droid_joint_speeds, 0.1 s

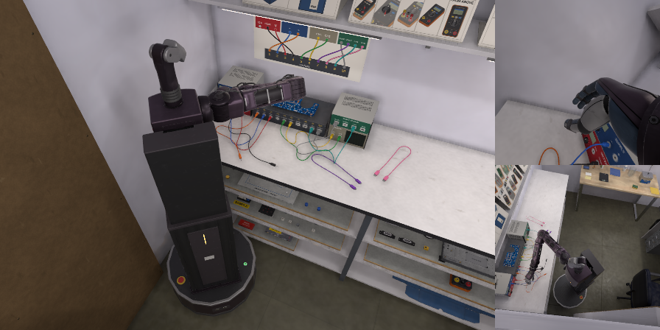R joints 92 86 -124 130 3 -10 84, 408 -200 1054, 25 39 -89, 83 39 40, 30, tips 13 18 105, 18 61 106, 3 60 106, -10 61 102, -23 63 92. Torso joints 792. Base. Camera -931 -40 2125, 64 -14 -76, -25 -97 -3

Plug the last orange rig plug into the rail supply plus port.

[-1.07, 0.03, 0.91, -0.15, -1.11, 0.37, 0.69, 0.62, 0.000, 0.000, 0.000, 0.000, 0.000, 0.000, 0.000, 0.000, 0.000, 0.000, 0.000, 0.000, 0.000, 0.000, 0.000, 0.000, 0.000, 0.000, 0.00]
